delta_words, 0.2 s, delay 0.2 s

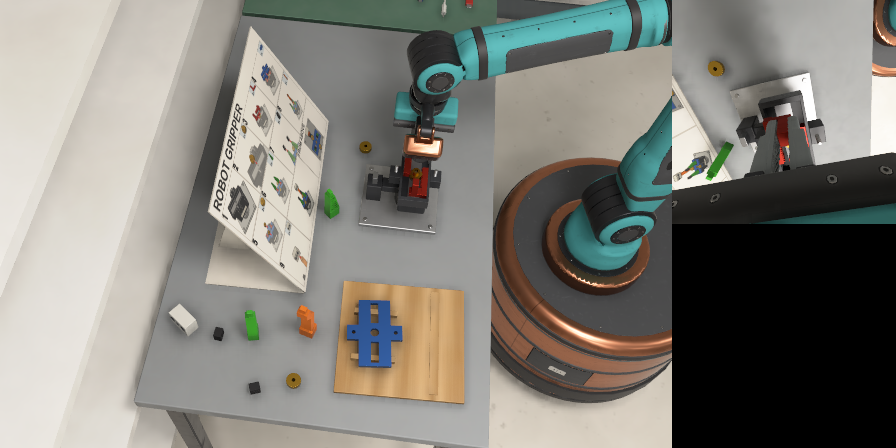R 178 1124 871, 0 100 1, 99 0 -13, 11. Camera 2082, 1 85 52, 100 -2 0

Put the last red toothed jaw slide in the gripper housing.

R down 10 tipaway 0 close 11
